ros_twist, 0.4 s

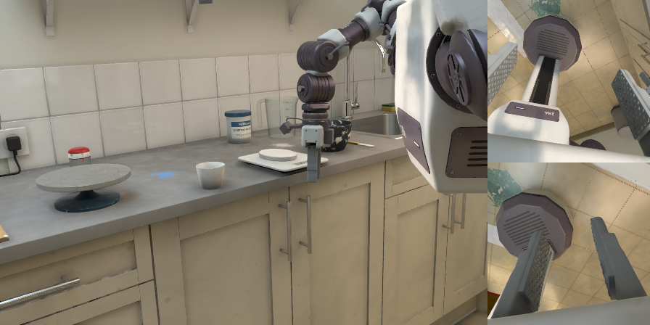R 274 -451 907, 3 7 -100, -15 -99 -8, 45. L 444 -47 1321, 0 0 -100, 0 -100 0, 104. Camera 261 707 1230, 16 -96 -23, -99 -15 -5

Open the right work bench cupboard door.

right_twist: {linear: {x: -0.044, y: -0.066, z: -0.109}, angular: {x: -0.12, y: -0.41, z: -0.16}}
right_gripper: {position: 0.040}
left_twist: {linear: {x: 0.000, y: 0.000, z: 0.000}, angular: {x: 0.00, y: 0.00, z: 0.00}}
left_gripper: {position: 0.104}
